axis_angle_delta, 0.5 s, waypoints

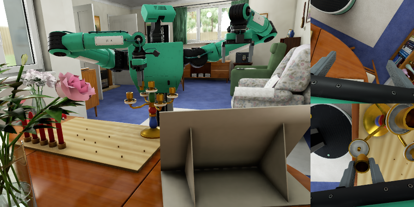R 358 -56 248, 0 0 -100, 100 -9 0, 29. L 352 407 344, 0 0 -100, 0 100 0, 110. Base. Camera 1427 134 427, -96 -11 -26, -10 99 -5

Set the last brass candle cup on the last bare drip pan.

right position: -0.4 0.2 -0.2; rotation: 0.07 0.21 0.97 1.1; gripper: 1.7
left position: 0.0 -0.1 0.1; rotation: 0.64 -0.76 0.08 0.1
base: 0.0 0.0 0.0
